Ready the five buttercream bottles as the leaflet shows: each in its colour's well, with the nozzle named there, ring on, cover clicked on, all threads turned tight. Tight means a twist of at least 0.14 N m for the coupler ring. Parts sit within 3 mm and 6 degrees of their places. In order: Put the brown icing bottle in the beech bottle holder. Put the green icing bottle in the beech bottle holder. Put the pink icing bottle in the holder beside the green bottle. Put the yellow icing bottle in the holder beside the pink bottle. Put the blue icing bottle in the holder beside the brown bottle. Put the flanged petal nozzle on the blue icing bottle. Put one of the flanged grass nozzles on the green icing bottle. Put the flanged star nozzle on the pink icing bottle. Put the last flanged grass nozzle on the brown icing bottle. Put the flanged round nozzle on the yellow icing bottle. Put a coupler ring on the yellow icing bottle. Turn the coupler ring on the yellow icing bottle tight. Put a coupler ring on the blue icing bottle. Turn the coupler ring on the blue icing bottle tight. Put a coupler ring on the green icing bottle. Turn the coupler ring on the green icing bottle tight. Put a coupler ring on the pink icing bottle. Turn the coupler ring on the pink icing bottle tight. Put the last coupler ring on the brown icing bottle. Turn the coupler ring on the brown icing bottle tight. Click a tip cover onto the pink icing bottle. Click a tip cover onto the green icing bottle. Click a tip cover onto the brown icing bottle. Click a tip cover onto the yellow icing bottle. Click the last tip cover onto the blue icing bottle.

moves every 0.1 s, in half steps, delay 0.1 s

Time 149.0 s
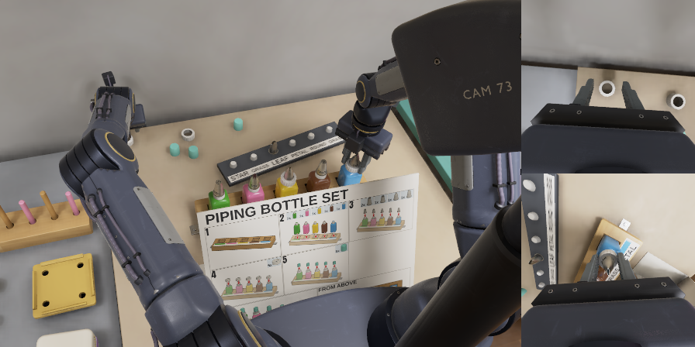C551 R564712430500600500562500422034e575592382 L423728468486586548596500528052e445644369

R501500498500608500500
R499500497500608500500
R499500497500608500500
R501500498500606500500
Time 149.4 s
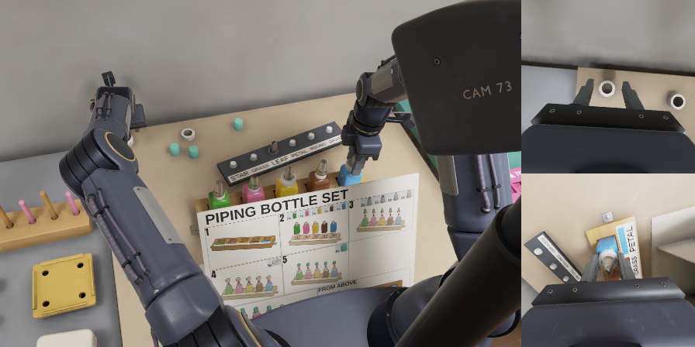C551 R564712430500600500481500402034e566593379 L423728468486586548596500528052e445644369

R501500498500604500500
R501500498500582500500
R501500498500556500500
R502500496500528500500
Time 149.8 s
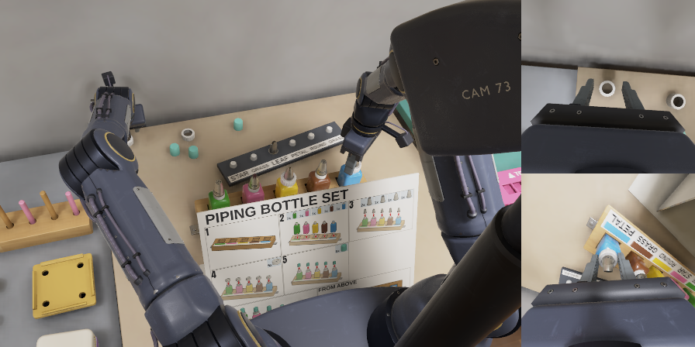C551 R564712430500600500437500422034e559595378 L423728468486586548596500528052e445644369

R502500496
hold
hold
R501500498500514500500
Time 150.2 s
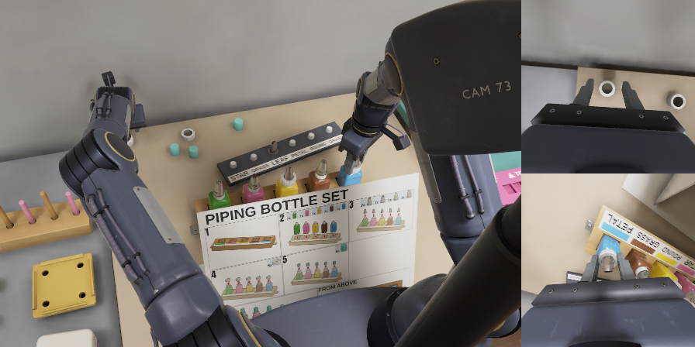C551 R564712430500600500433500425033e558595377 L423728468486586548596500528052e445644369

R501500498500528500500
R501500498500524500500
hold
hold
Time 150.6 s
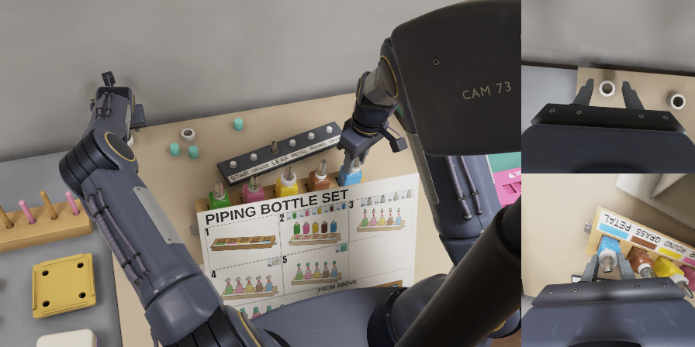C551 R564712430500600500425500434034e557596377 L423728468486586548596500528052e445644369

R501500498500504500513
hold
hold
hold
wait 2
